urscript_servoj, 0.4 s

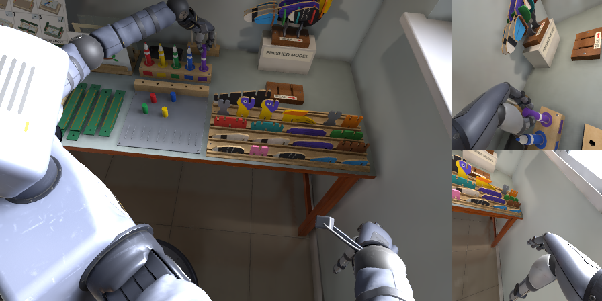R joints 2 127 -25 123 87 -20 39, 437 -427 994, 0 0 -100, 100 0 0, 96, tips 15 -12 123, 21 106 124, 4 106 125, -13 107 122, -28 104 102. L joints 69 38 -56 55 56 -61 11, 742 364 925, 1 3 -100, -100 1 -1, 14, tips 15 -31 125, 24 -57 126, 6 -62 126, -10 -43 56, -22 -42 51. Torso joints 673. Base. Camera 79 -320 1649, 44 34 -83, 69 -72 6
servoj([0.0359, 2.2170, -0.4448, 2.1479, 1.5107, -0.3517, 0.6816]) # right
rq_move(0) # right
set_thumb([0.015, -0.012, 0.123]) # right
set_index([0.021, 0.106, 0.124]) # right
set_middle([0.004, 0.106, 0.125]) # right
set_ring([-0.013, 0.107, 0.122]) # right
set_little([-0.028, 0.104, 0.102]) # right
servoj([1.2124, 0.6560, -0.9702, 0.9574, 0.9707, -1.0585, 0.1960]) # left
rq_move(219) # left
set_thumb([0.015, -0.031, 0.125]) # left
set_index([0.024, -0.057, 0.126]) # left
set_middle([0.006, -0.062, 0.126]) # left
set_ring([-0.010, -0.043, 0.056]) # left
set_little([-0.022, -0.042, 0.051]) # left
set_torso([0.673])
set_base([0.000, 0.000, 0.0000])

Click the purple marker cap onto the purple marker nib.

servoj([0.0369, 2.2173, -0.4459, 2.1484, 1.5108, -0.3513, 0.6813]) # right
servoj([1.2430, 0.6619, -0.9487, 0.9551, 1.0020, -1.1033, 0.1779]) # left
rq_move(223) # left
set_thumb([0.015, -0.035, 0.125]) # left
set_index([0.024, -0.054, 0.125]) # left
set_middle([0.006, -0.058, 0.125]) # left
set_ring([-0.010, -0.040, 0.067]) # left
set_little([-0.021, -0.039, 0.060]) # left
set_base([0.000, 0.000, -0.0001])
